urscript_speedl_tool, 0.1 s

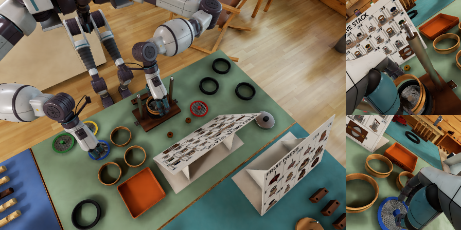R -304 880 285, -1 100 0, 57 0 -82, 31, tips 21 32 153, 34 83 154, 9 83 154. L -38 833 500, -1 100 1, -57 -1 82, 94, tips 22 -4 154, 33 -120 157, 9 -117 154. Base. Camera 937, 4 89 46, 100 -5 0

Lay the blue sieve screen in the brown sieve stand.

speedl(in_tool([0.000, 0.000, 0.005, 0.00, 0.00, 0.00]), a=5) # right
rq_move(190) # right
set_thumb([0.000, 0.000, 0.000]) # right
set_index([0.000, 0.000, 0.000]) # right
set_middle([0.000, 0.000, 0.000]) # right
speedl(in_tool([-0.001, 0.001, 0.004, 0.01, -0.02, 0.02]), a=5) # left
rq_move(86) # left
set_thumb([0.000, 0.000, 0.000]) # left
set_index([0.000, 0.000, 0.000]) # left
set_middle([0.000, 0.000, 0.000]) # left
set_base([0.000, 0.000, 0.00])
